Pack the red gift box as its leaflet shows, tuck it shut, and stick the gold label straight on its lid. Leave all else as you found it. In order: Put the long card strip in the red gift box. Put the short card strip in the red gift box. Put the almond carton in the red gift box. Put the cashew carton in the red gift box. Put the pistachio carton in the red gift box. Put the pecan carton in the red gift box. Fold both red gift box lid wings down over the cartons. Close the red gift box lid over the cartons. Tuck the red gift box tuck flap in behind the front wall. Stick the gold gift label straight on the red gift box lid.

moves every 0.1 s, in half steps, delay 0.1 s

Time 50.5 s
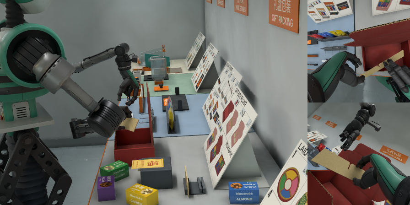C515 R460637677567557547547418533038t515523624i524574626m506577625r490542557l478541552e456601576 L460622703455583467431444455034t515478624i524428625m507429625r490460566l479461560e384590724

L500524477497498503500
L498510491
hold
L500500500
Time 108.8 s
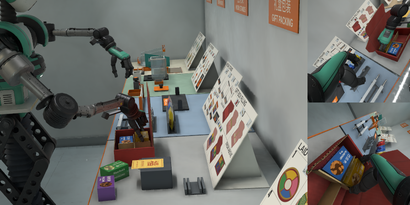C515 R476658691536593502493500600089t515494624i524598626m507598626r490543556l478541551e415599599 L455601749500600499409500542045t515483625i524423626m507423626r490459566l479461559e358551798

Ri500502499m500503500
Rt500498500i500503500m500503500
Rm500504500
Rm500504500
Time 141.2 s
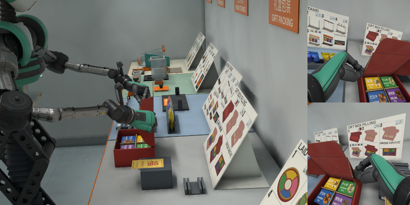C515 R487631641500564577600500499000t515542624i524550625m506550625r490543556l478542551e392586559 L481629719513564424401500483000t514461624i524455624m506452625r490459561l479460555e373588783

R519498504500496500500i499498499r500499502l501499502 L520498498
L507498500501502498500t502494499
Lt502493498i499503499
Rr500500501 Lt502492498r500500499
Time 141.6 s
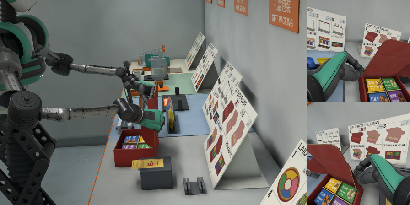C515 R492630642497564577600500503000t515541624i523550625m506550625r490542560l479541554e397587561 L487629719510564424401500487000t514460624i524453625m507451625r490458559l478459553e378590780

Lt501494498i499502499m499501499
Lt501493498i499504499m499503499
Lt501495498i499503499m500503499
R500500500 Lr500500501
Lm500502499
hold
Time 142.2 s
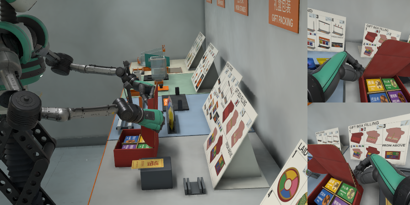C515 R492630642497564577600500503000t515541624i523550625m506550625r490542560l479541554e396587561 L487628719510564424401501487000t514460624i524453625m507451625r490458559l478459553e378590780

R501500498500502500500 L502500501
R499500497500504500500 L502500504
R497500494499506502500 L506500510l500500501
R496500491501508503500 L511500513t501495499i499499500m500501499
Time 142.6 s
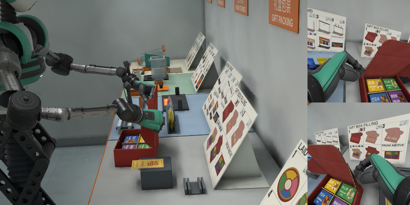C515 R492630642499564577600501501000t515541624i523550625m506550625r490542560l479541554e396587561 L487629719510564424401501487000t514460624i524453625m506451625r490458559l478459553e378590780

R497500489500510504500 L519500507501504503500t501494499
R497502489500512504500 L526500495500508504500t501492498i499500499m500502498l501500500
R497500489500512504500 L529500482500512504500i500501499r500500499l501500499
R497500489500510504500 L529502475501512505500t502492497r500500498
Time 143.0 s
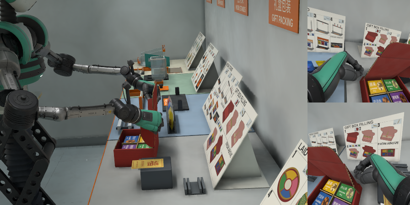C515 R491631639503564577600503494000t515541624i523550625m506550625r490542560l479541554e395585560 L491629720506564423400499491000t514460624i523453625m506451625r490458559l479459554e382591778

R498500492501508503500 L525500473501512505500t502490496m499504498l500500498
R499500495 L523500476502510504500t502493498m499503499r500499498l500499498
R498500499500502500500 L517500482501508503500t501496499i500499500m500501500r500499500l500500499
L511500490501506503500t501497499i500498500r500500501l500500501
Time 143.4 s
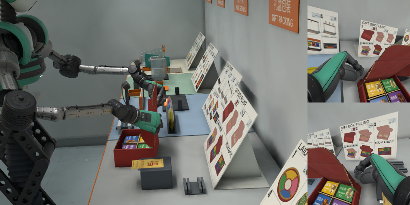C515 R491631638505564577599505489000t515541624i523550625m506550625r490542560l479541554e393585559 L496629715498564424400496499000t514460624i523453624m506451625r490458557l478459552e390592772

L505498496t501497499r500501503l500501502
Li501498500l501501503
hold
hold
Li501497500r500500501
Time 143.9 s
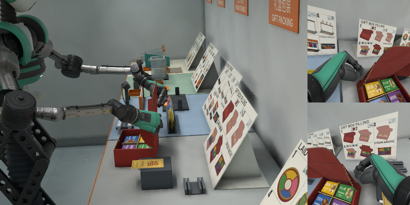C515 R491631638505564577599505489000t515541624i523550625m506550625r490542560l479541554e393585559 L497629714496564424400495501000t514460624i523453624m506450625r490458560l479460555e393592770

hold
L500500500l500500501
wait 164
Lt500497498
hold
hold
L498500499
R499498502t500497500i501504501m500505500r500499501l500500501 Lt500502500i502492501m500495500r500501501
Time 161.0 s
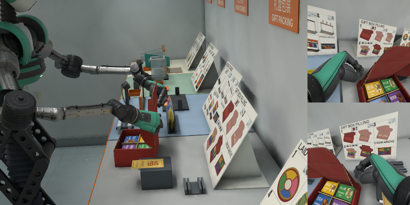C515 R491631638505564577599505489000t515541624i523550625m506550625r490542560l479541554e393585559 L497629714496564424400495501000t514461623i523453625m506451625r490458561l479460556e393592770

R498498503500498500500t500486501i501514501m501516501r500500502l501499503 L497500498499502497500t500514501i502480502m501484501r500500502l500500502
R497500505499498497500t500477501i501523501m500524501r500501503l500499504 L496500495t500522501i503474502m501475501l500501503
R497500505499496497500t500480501i501522500m500521500r500501503l500499504 L494500494499502497500t501520500i501477500m500479500r500500502
R494500506500496496500t500488500i499514499r500500502l500500502 L494498494499504497500i499486499r500500502
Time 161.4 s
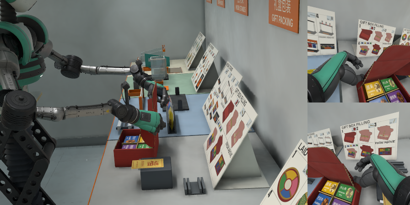C515 R491631639505564576599504490029t515525625i525568626m506569626r490542563l479539558e393585559 L496629713496564424400496502030t513476624i526432627m507431626r490459563l479461558e392592770

R495498504t501494499l500500501 L493498496500504496500t502506500l500500501
R494498506499498497500t501496500r500499501 L494498494i499498499r500501502
R496498507499496497500t501496500 L494498494499502497500i499500499
R495500509499496497500r500499501 L494498494499504497500t502502500
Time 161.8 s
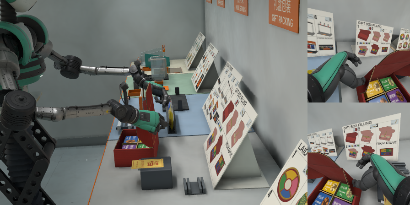C515 R490631640505564576600502492045t514517624i524577625m506577625r490541565l478539559e393585559 L495629712496565424400498504046t514484624i524423626m507424625r490459565l478461559e391592770

R495500509501496498500 L492498493499504497500t502501500
R494500510501496498500 L493500491499504497500
R496498511501494498500 L493500491498504499500t502501501
R496498511501494498500 L493500489500506500500t503500501
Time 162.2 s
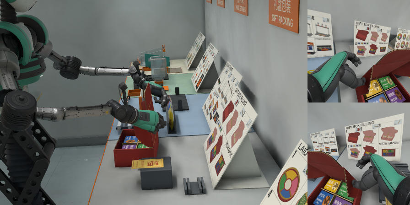C515 R489631641503564577600500495046t514516624i523577625m506577625r490541566l478539559e393585559 L494629711495564424400500507046t514485624i524423625m507424625r490460566l478461559e391593770

R496498511499492497500 L493498489501508498500
R496496514499488495500t502499500 L493496484500510496500
R496492519498484492500 L494494483500514493500
R495492520498480487500t503500500 L493492480500520488500
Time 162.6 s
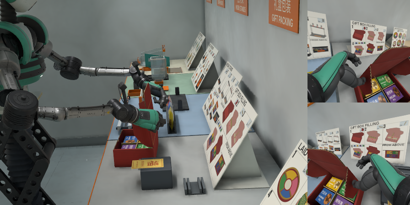C515 R488630644500564577600498503046t514515624i523577625m506577625r490541566l478539559e394585559 L493629709492565424401502513045t515484625i524423625m507424625r490460566l478461559e391593770

R495490520497478485500t504500501 L495490481500522484500
R493490519498480483500 L492490482498520483500t503500500
R481494517500486481500t505501501 L481492484498516483500t503499500
R467502513498494480500 L469498489500510481500
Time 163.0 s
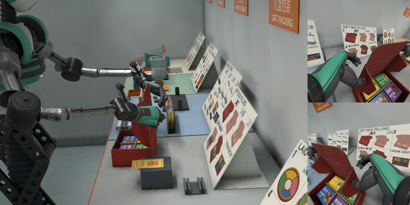C515 R487629648496566575598487517047t513515625i523577625m506577625r490541566l478539559e396587561 L491627705488566426405512527046t514485625i524423625m507424625r490460566l478461559e393595767

R454508510499498474500t505502500 L457506493499504474500t504498500e451516520
R446514510499500467500 L448512497498500468500
R444520509499500462500 L443520501495498465500
R447526508498500464500t503501500 L445526502496498463500t503499500
